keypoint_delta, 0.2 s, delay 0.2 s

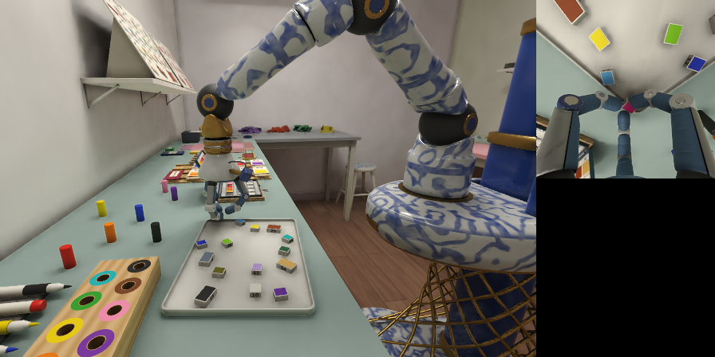R -108 252 545, 0 100 0, -96 0 -28, 15, tips 0 -14 130, 15 7 133, -14 6 132. Base. Camera 277, 0 29 96, 100 0 0

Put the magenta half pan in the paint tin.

R496472584485501495513501505t500500500i495499497m505500497 B500500500
